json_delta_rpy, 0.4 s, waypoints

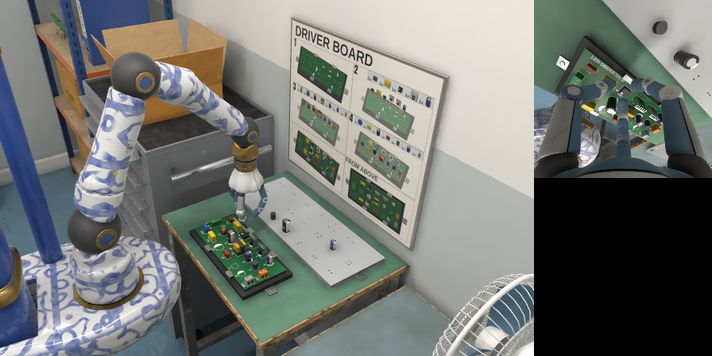R 447 108 66, -1 0 -100, 36 -93 0, 29, tips 0 -22 146, 19 11 147, -20 11 147. Base. Camera 92 -902 879, 32 77 -55, 92 -38 -1

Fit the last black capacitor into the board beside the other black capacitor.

{"arm": {"position": {"x": 95.7, "y": -35.0, "z": -5.7}, "rotation": {"roll": 0.0, "pitch": -0.5, "yaw": 8.9}, "thumb": {"thumb_x": 0.0, "thumb_y": 0.3, "thumb_z": 0.0}, "index": {"index_x": 0.1, "index_y": -0.4, "index_z": 0.0}, "middle": {"middle_x": 0.4, "middle_y": -0.2, "middle_z": -0.6}}, "base": {"forward": 0.0, "left": 0.1, "turn_left": 0.0}}
